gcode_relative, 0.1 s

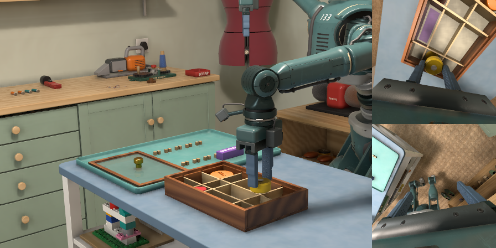R 356 -217 322, 0 0 -100, 0 -100 0, 110. L 353 678 86, 0 0 -100, -58 -81 0, 45. Base. Camera 412 1850 495, 8 -97 -24, -100 -7 -3

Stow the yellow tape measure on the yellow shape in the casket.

T2 G91 G1 X0.2 Y1.7 Z-3.4 A0.0 B0.0 C0.0 S41.2
